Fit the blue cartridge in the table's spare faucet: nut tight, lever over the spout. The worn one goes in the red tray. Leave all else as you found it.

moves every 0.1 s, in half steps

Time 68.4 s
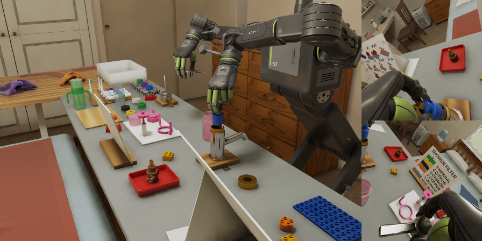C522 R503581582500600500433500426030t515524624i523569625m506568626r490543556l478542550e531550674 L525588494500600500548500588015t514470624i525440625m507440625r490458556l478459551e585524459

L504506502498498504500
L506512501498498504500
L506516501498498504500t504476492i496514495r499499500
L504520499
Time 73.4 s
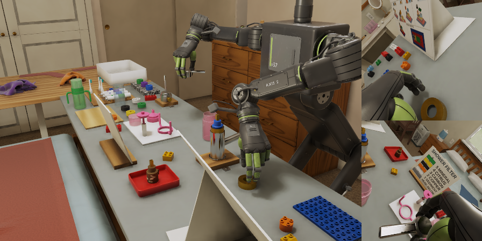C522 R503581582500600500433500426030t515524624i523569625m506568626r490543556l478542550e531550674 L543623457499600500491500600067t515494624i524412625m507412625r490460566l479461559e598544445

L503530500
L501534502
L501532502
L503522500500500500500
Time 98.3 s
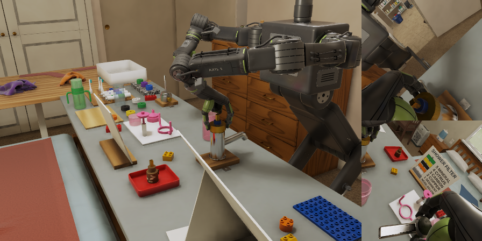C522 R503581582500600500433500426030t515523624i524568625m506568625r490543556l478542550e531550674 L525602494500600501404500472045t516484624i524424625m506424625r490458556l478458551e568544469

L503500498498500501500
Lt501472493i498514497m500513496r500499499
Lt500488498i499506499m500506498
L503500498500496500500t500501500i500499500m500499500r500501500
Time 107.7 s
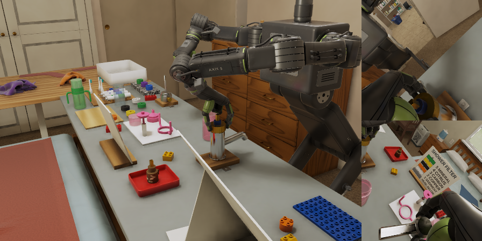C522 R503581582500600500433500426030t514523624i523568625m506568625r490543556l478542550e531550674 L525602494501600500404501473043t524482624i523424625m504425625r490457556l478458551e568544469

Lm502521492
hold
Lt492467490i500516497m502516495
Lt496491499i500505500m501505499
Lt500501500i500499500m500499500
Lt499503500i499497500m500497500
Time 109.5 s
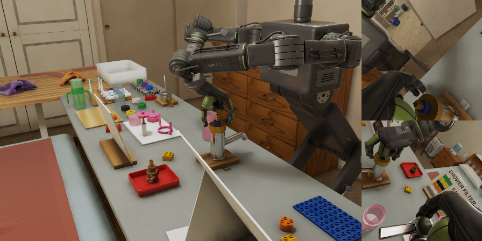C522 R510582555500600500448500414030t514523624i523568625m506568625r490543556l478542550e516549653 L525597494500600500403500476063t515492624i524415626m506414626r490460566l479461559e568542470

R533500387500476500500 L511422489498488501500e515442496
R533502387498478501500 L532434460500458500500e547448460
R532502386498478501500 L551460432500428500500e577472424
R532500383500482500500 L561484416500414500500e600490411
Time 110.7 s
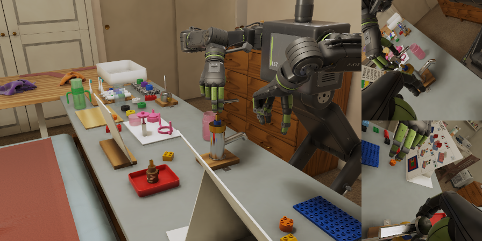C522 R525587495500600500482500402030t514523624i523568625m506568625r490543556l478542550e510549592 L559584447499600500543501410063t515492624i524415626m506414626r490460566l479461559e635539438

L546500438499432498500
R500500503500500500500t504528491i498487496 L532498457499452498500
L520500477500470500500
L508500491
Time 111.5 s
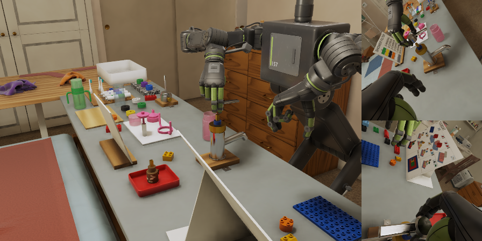C522 R525587495500600500482500402030t515523624i522569625m506568625r490543556l478542550e510550592 L565583438500600500570500428063t515492624i524415626m506414626r490460566l479461559e650544439

hold
L501502502
R499502506 L500502503
L499500506
R499500506
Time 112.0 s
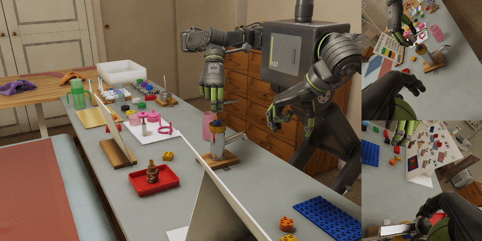C522 R525588495500600500482500402030t515523624i522569625m506568625r490543556l478542550e509550592 L565583438500600500570500428063t515492624i524415626m506414626r490460566l479461559e650544439

hold
hold
R501502502
R501508502500502500500
R501516502500504500500
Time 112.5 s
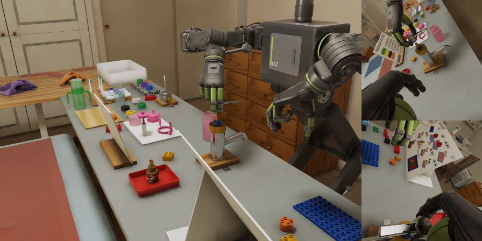C522 R524588495500600500481500402030t515523624i522569625m506568625r490543556l478542550e509550592 L565583438500600500570500428063t515492624i524415626m506414626r490460566l479461559e650544439

R501520502
R500518503t502528491i499487496
R501516504
R501514504
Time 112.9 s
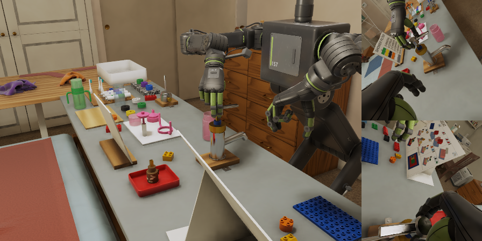C522 R525592495500600500480500402030t515523624i523568625m506568625r490543556l478542550e509552592 L565583438500600500570500428063t515492624i524415626m506414626r490460566l479461559e650544439

R501514502
R501512502
hold
hold
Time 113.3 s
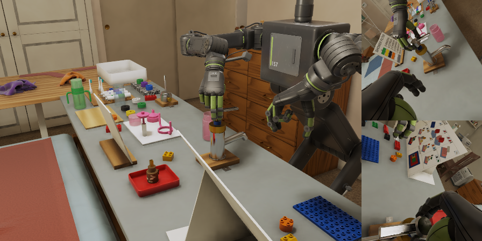C522 R525594495500600500480500402030t515523624i523568625m506568625r490543556l478542550e509553593 L565583438500600500570500428063t515492624i524415626m506414626r490460566l479461559e650544439

hold
R501508502
R501514502
R500516503
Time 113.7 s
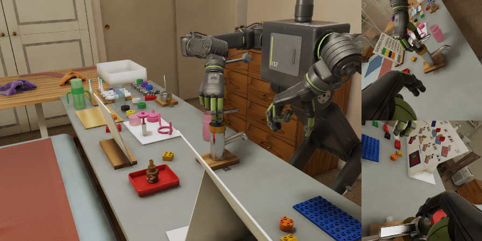C522 R525596495500600500480500402030t515523624i523568625m506568625r490543556l478542550e509554593 L565583438500600500570500428063t515492624i524415626m506414626r490460566l479461559e650544439

R500512503
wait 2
R501502502t501514497i499494499m500493498
Rt500499500i500499500m500499500
R501500502t500498500i500502500m500502500
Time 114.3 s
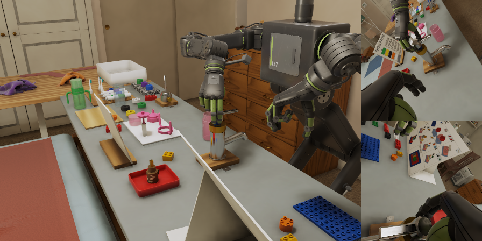C522 R525597495500600500480500402032t515521624i523569625m506568626r490543556l478542550e509554593 L565583438500600500570500428063t515492624i524415626m506414626r490460566l479461559e650544439

Rt500496500i500504500m500504500
R501488504t500491500i500511500m500512500r500499502l500499501
R501472504t500489500i500512501m500513500r500497503l500499503
R499448511t500493500i500508500m500509500r500498506l501498506
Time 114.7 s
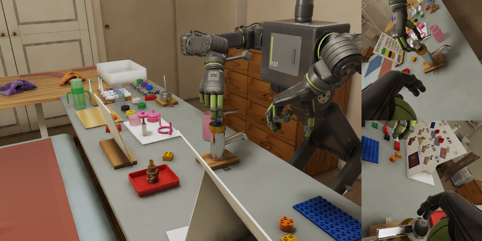C522 R525592495500600500480500402053t514512624i523580626m506581626r490541558l478541552e509553593 L565583438500600500570500428063t515492624i524415626m506414626r490460566l479461559e650544439

R499434524t500498500r500499504l500499504
R493440559r500500503
R487460597r500500502l500500502
R482474616r500500502
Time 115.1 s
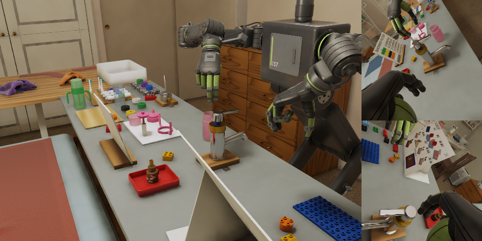C522 R522581510500600500480500402055t514512624i523581625m506582626r490540562l478540556e507547604 L565583438500600500570500428063t515492624i524415626m506414626r490460566l479461559e650544439

R482482619500500500500r500500502
R483486618r500500502l500500502 L501502502
R486486615r500500502
R486488605r500500502
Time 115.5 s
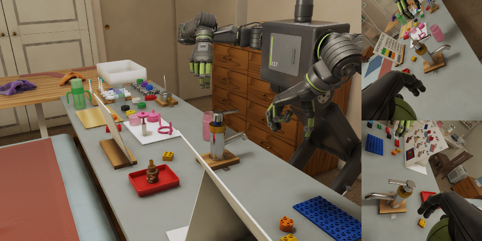C522 R519577535500600499480499402055t514512624i523581625m506582626r490540565l478540559e507547628 L565584438500600500570500428063t515492624i524415626m506414626r490460566l479461559e650544439

R488490591l501500501
R492494565
R495496539
R496500518
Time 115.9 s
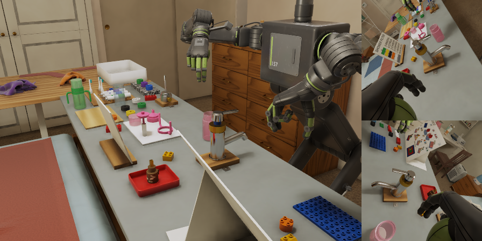C522 R517575547500600499480500402055t514512624i523581625m506582626r490540566l479540559e511548643 L565584438500600500570500428063t515492624i524415626m506414626r490460566l479461559e650544439

hold
hold
hold
hold
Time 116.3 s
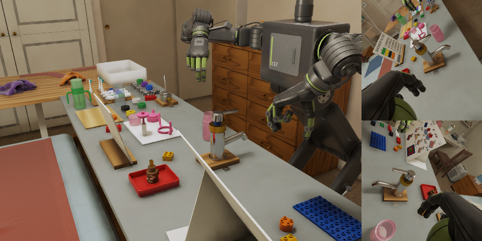C522 R517575547500600500480500402055t514512624i523581625m506582626r490540566l479540559e511548643 L565584438500600500570500428063t515492624i524415626m506414626r490460566l479461559e650544439

hold
hold
hold
hold
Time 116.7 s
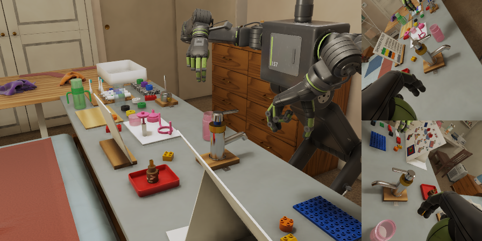C522 R517575547500600500480500402055t514512624i523581625m506582626r490540566l479540559e511548643 L565584438500600500570500428063t515492624i524415626m506414626r490460566l479461559e650544439

done
